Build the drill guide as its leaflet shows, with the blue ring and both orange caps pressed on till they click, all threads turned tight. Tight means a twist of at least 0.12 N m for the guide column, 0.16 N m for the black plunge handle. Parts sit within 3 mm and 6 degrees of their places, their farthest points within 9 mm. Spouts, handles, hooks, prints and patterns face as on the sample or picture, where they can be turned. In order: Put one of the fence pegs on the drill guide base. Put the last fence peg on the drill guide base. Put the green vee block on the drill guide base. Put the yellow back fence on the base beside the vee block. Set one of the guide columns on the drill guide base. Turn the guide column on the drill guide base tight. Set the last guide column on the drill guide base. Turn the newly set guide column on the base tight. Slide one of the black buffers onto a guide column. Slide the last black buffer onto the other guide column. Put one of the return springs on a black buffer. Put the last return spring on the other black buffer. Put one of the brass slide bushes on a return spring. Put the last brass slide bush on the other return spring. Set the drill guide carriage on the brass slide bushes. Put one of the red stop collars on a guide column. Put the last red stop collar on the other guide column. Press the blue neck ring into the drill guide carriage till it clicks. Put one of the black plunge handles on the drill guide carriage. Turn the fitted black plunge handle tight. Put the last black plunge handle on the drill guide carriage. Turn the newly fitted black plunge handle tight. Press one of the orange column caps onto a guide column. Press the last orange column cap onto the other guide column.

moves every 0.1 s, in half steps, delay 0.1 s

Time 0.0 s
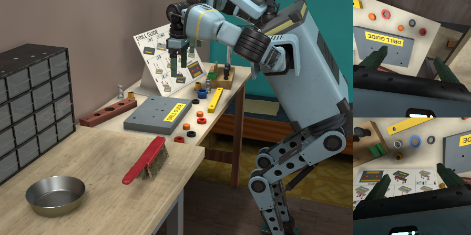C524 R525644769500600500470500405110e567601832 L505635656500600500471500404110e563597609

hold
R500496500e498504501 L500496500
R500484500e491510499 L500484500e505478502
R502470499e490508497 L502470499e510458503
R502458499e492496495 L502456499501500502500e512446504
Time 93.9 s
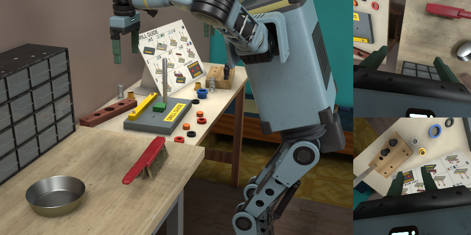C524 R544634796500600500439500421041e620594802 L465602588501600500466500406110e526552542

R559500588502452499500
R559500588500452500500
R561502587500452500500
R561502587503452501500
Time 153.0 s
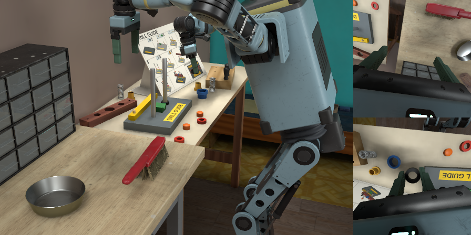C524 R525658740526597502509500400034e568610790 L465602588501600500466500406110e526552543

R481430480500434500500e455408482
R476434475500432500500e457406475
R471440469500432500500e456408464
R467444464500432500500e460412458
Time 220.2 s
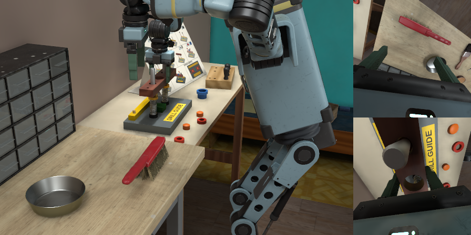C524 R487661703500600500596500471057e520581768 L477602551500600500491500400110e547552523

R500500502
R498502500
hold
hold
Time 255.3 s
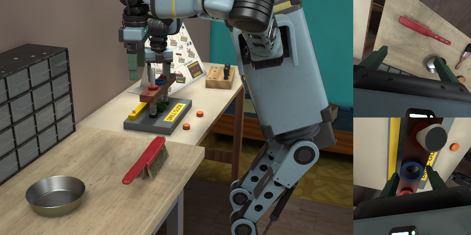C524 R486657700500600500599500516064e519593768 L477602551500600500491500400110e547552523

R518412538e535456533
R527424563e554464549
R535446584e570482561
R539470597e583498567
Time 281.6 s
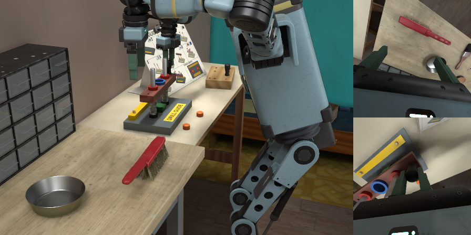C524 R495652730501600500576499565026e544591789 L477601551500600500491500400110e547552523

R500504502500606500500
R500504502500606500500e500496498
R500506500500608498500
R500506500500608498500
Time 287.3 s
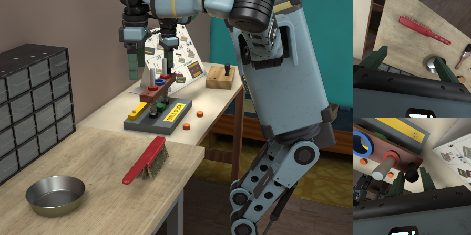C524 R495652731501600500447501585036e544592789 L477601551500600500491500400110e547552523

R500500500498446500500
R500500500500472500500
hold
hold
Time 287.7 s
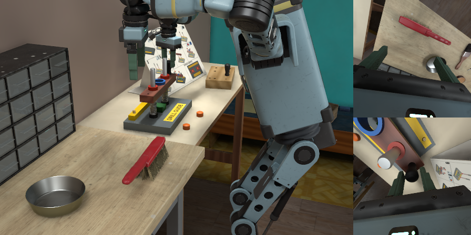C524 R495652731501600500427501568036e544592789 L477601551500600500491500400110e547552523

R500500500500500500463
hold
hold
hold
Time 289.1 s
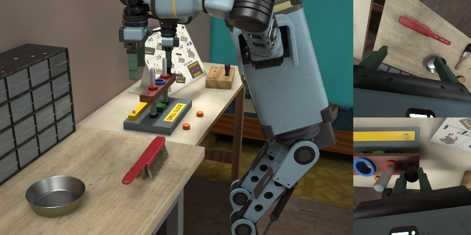C524 R495652730501600500517500599027e544592789 L477601551500600500491500400110e547552523

R500504500502606500500
R500504500502606500500
R500504502500606498500e500496500
R500504502500608498500
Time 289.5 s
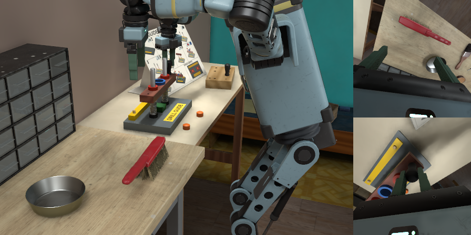C524 R495652730500600500582500557027e544592789 L477602551500600500491500400110e547552523

R500504500500608498500
R500506500502606498500
R500506500500606498500e500496500
R502506502500606498500
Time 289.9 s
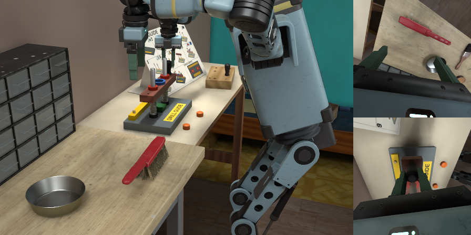C524 R495652730501600500596499472027e544591789 L477601551500600500491500400110e547552523

R502506500500608498500
R502506500500608498500
R500506500500606498500e498498498
R500506500500608498500
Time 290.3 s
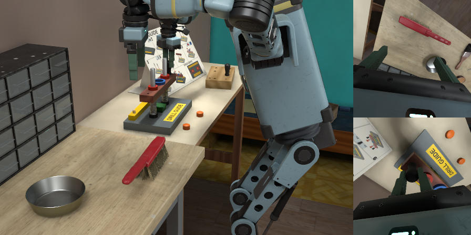C524 R495653731500600500556500417027e544592789 L477602551500600500491500400110e547552523

R500506500500610498500
R500504502500614500500
R498504502500614500500e502498502
R500504502500612498500
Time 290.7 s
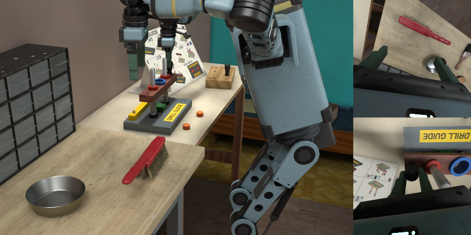C524 R495653730501600500472500404028e544591789 L477602551500600500491500400110e547552523

R500504500500612498500
R500504498500614500500e500498500
R500502498500614500500
R499502496500614500500
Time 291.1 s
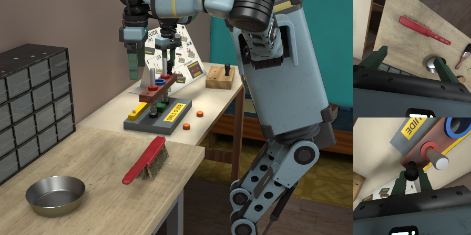C524 R495653731501600500418501443028e544591789 L477601552500600500491500400110e547552523

R497502496500614500500
R496502499500608500500e500496500
R496502499500586500500
R494502499500560502500
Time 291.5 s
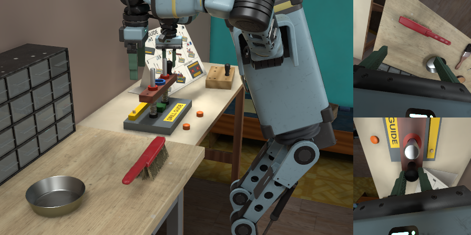C524 R496653731502600500403502525028e544591789 L477601551500600500491500400110e547552523

R494502499500534502500
hold
hold
R496500503500502500500
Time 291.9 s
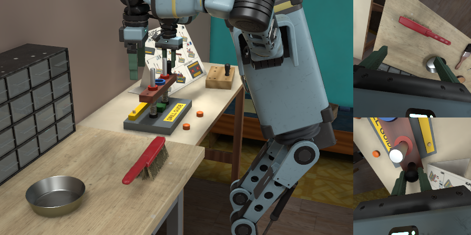C524 R496653730501600500409501542027e544591789 L477601551500600500491500400110e547552523

R496500503500498500500
R496500503500496500500
hold
R500500500
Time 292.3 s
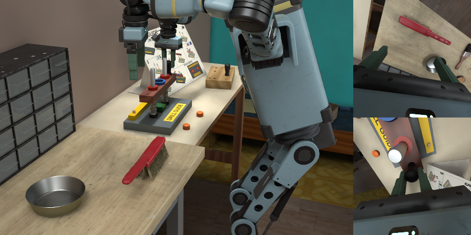C524 R495653731501600500409501541027e544591789 L477601551500600500491500400110e547552523

R502500500500500500513
hold
R500500500
hold
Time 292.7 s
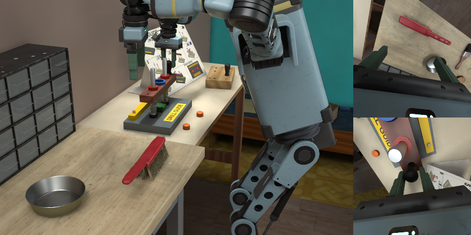C524 R495653731501600500409501541040e544591789 L477601551500600500491500400110e547552523

R500496500
R500472500
R505450505500496500500
R526454528500482500500
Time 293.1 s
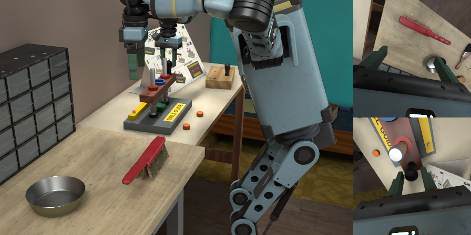C524 R495651731501600499409501541040e544590789 L477602551500600500491500400110e547552523

R551474555500466500500
R565494571500452500500
R572510578500442500500
R572520578500438500500
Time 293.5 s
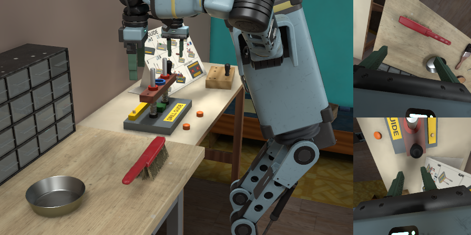C524 R504644741501600500402501519040e558591795 L477602551500600500491500400110e547552523

R572522576502438500503
R570522579502438500500
R570522579500438500505
R572522578500436500500e618524491
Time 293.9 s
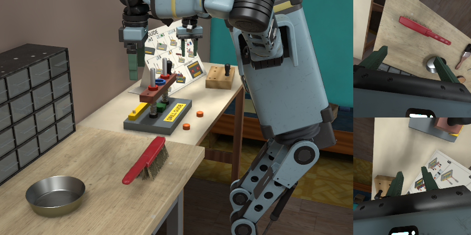C524 R522649760501600500405501468048e591597798 L477602551500600500491500400110e547552523

R572522576500436500500e610528480
R570522577500438500500e607528472
R570522579502438500500
R572524578502436500500
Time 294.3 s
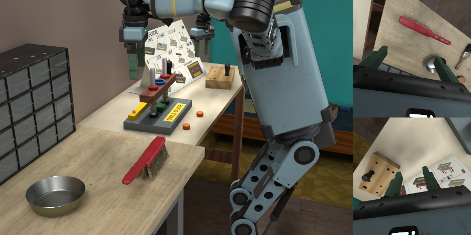C524 R535653774500600500426500433048e609602795 L477601551500600500491500400110e547552523

R572524578500436500503
R570522579500438500500e573512459
R570520579502438500500e561510461
R570522577502436500500e551504464
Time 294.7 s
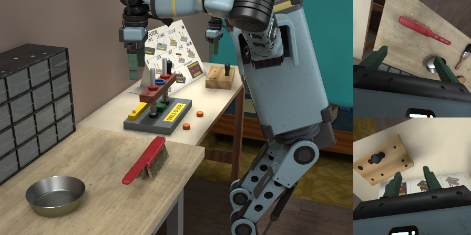C524 R551658791500600499463500407051e627604786 L477602551500600500491500400110e547552523

R570524575500438500500e540498470
R560524566500446500500e533500475
R548522552502458500500
R526514528502476500500
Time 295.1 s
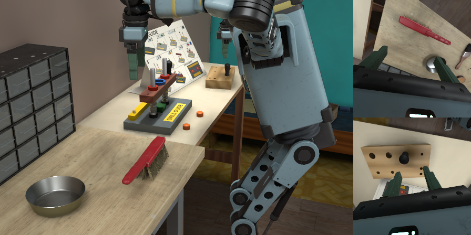C524 R565663806500600499506499400051e636605779 L477601551500600500491500400110e547552523

R509504509
hold
hold
R498500500
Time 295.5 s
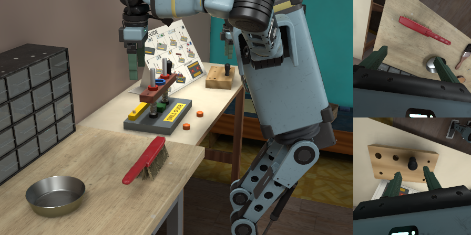C524 R569665810500600500516500401051e638604778 L477601551500600500491500400110e547552523

hold
R498500500
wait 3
R500520498
R498542498
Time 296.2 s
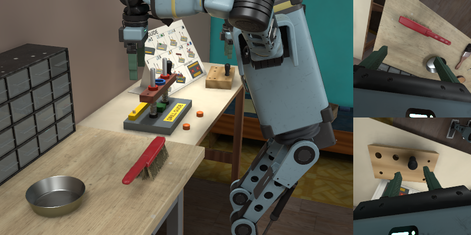C524 R568665810500600500516500401051e637604778 L477601551500600500491500400110e547552523

R500552498e494510503
R500552500e494512503
R500546500e494512503
R500536500
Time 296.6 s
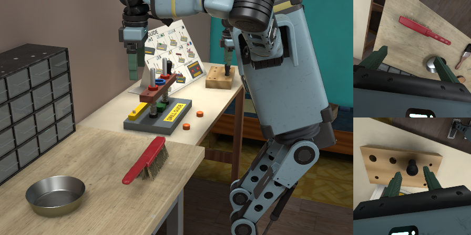C524 R568675810500600500516500401051e637606779 L477602551500600500491500400110e547552523

R500520500
hold
hold
R500498500500500500494
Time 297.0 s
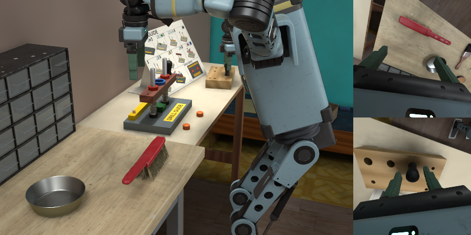C524 R568680810500600500516500401051e636607779 L477602551500600500491500400110e547552523

R500500500
R500500500500500500494
R500500500500500500494
R500500500500500500494
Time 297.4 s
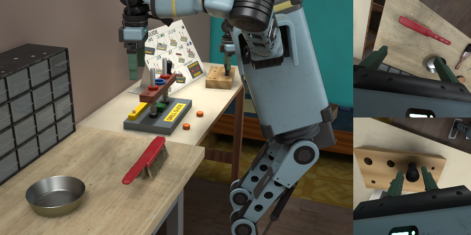C524 R568680810500600500516500401043e636607779 L477602551500600500491500400110e547552523

R500500500500500500494
R500500500500500500494
R500500500500500500494
R500500500500500500494
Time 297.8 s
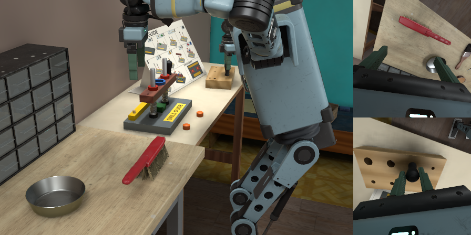C524 R568680810500600500516500401031e636607779 L477601551500600500491500400110e547552523

R500500500500500500494
hold
R500500500500500500494
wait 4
R502500500
hold
hold
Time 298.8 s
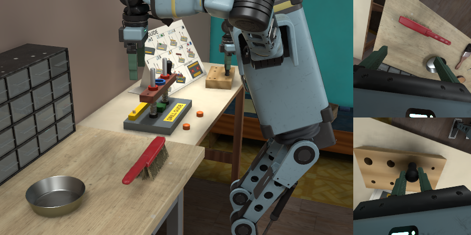C524 R568680810500600500516500401027e636607779 L477602551500600500491500400110e547552523

hold
R500476500500498500500
R500448500500492500500e507492495
R500422498500474500500e507486495
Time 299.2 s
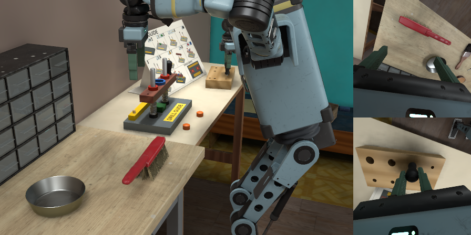C524 R568674810500600500519500402027e637606778 L477601551500600500491500400110e547552523

R498404498500458500500e506482497
R495394495500450500500e500478502
R493394491500448500500e497480505
R486396486500446500500
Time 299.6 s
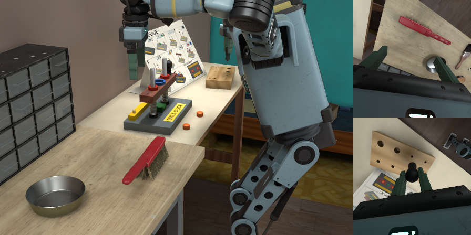C524 R568655809500600500547500412027e638603778 L477601551500600500491500400110e547552523

R479400479500446500500e484458514
R471402470500446500500e482432515
R464410461500446500500e478424513
R452422450500448500500e468432517
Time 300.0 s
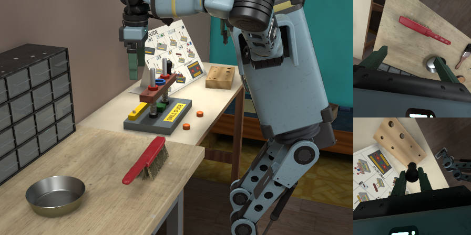C524 R563634804500600500578500437027e635593780 L477601551500600500491500400110e547552523

R443430444498448500500e459448522
R438444436498446500500e449460526
R433458431500446500500e442468529
R430470425500448500500e430486535
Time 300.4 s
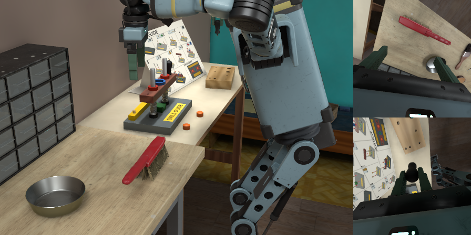C524 R550620792501600500596499472027e627581785 L477602551501600500491500400110e547552523

R428480424498448502500e414522545
R426490424498448502500
R426494424500448500500
R428500420500448500500
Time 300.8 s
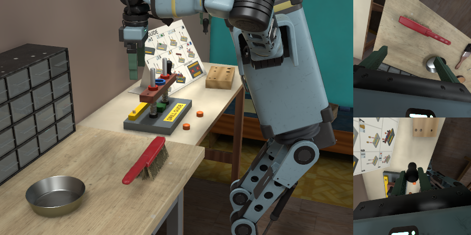C524 R535616775500600500599500511027e609584794 L477601551500600500491500400110e547552523

R430500421500448500500
R439500430500454500500
R448500437500460500500e395528499
R453500438500462500500e410508491
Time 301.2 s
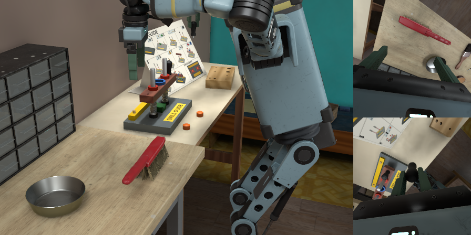C524 R521616759501600500589499546027e580595799 L477602551501600500491500400110e547552523

R447498429500456502500e405500484
R441500418498452500500e397494475
R439500412498448500500e400480468
R442500409500448500500e408468463
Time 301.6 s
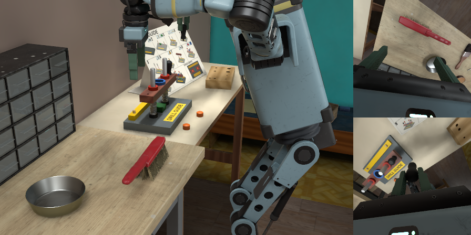C524 R509616743501600500568500573027e558595795 L477601551500600500491500400110e547552523

R446500409500448502500e415460456
R448498407500448502500e422454453
R452500406498448502500e427452446
R453502404498448500500e426464440
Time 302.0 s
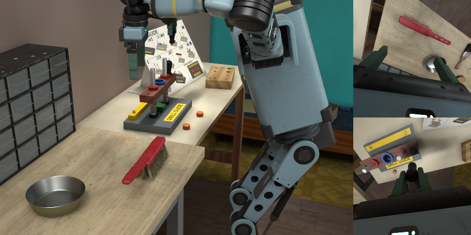C524 R497616724501600500535499594027e539587785 L477601551500600500491500400110e547551523

R457500401498446500500e428472434
R461502401500446500500e426482424
R463504400500448502500e432492423
R463512400498448502500e435502419
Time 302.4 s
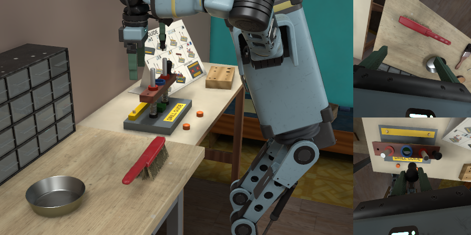C524 R488617702501600500496500600027e523580771 L477601551500600500491500400110e547552523

R465522402498448500500e444508421
R468532406500448500500e450514420
R469548414500448502500e457522426
R473566423498448500500e464536435
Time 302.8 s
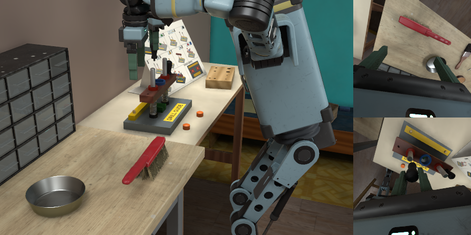C524 R481622682501600501458500591027e510581753 L477601551500600500491500400110e547551523

R477582441498446500500e475544453
R484588458498448502500
R491586477500456502500
R496570488500466500500
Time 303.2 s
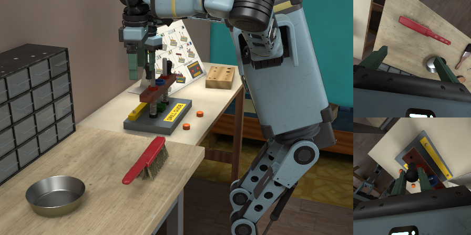C524 R476640670500600500426500568027e504590742 L477602551500600500491500400110e547552523

R497538496500482500500
R500510500498494500500
hold
hold
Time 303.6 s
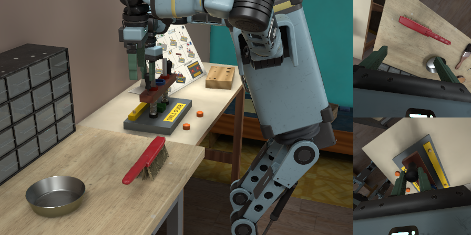C524 R476647669500600499419500558027e504596741 L477601551500600500491500400110e547552523

R498508500502500498490
R498514500501500496500
R498516500
R498514500
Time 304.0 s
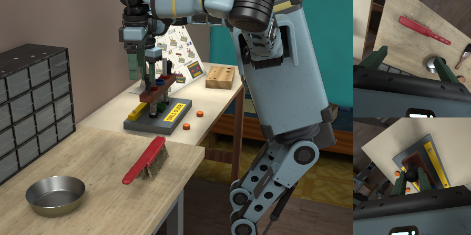C524 R476649669502600500419502558027e503597740 L477602551500600500491500400110e547552523

R500516500
R502516500
hold
R500502500
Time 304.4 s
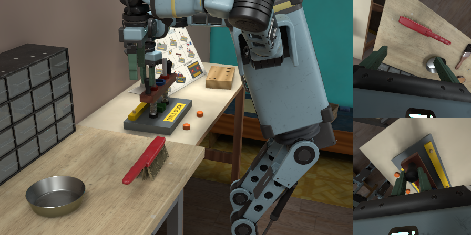C524 R476651669502600500419502558027e503598740 L477601551500600500491500400110e547552523

hold
hold
R500504500500532500500
R500504500500566500500e500498502
R500504500500590500500
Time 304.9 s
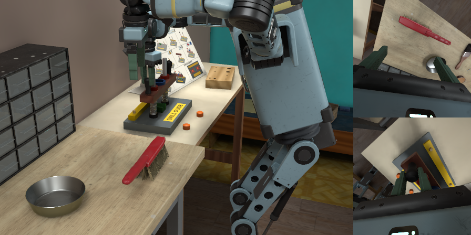C524 R476651669502600500429501570027e503599740 L477602551500600500491500400110e547552523

R500504500500604500500
R498504500500612500500
R498504500500612500500e501500504
R500504502500612500500
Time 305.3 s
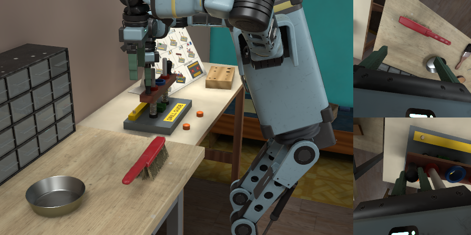C524 R476651669501600499497501600027e504599741 L477602551500600500491500400110e547552523

R500504502500612500500
R500504502500612500500e502500502
R500504502500612500500
R500504502500612500500
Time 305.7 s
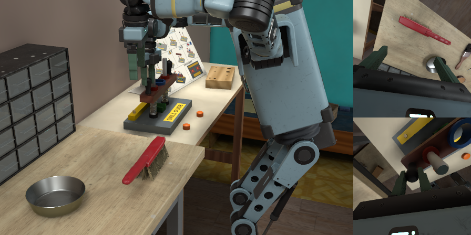C524 R476651669500600499571501570027e504599741 L477601551500600500491500400110e547552523

R500504502500610500500
R500504502500612500500e498500498
R500504502500612500500
R500504502500612500500
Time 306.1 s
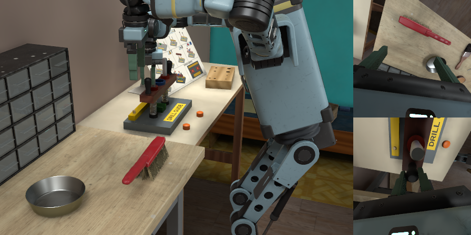C524 R476652669499600499600501496027e504599741 L477602551501600500491500400110e547552523

R500504502500612500500e500502498
R500504502500612500500
R500504502500612500500
R500504500500612500500e499502496
